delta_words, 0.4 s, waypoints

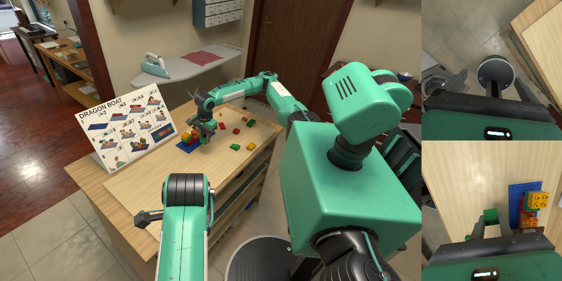R -11 691 824, 0 100 -1, -82 1 58, 31. L -34 539 242, 0 100 0, 0 0 100, 110. Base. Camera 792, 2 65 76, 100 -3 0

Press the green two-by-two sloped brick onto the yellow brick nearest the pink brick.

R right 4 up 27 away 117 cw 3 close 10
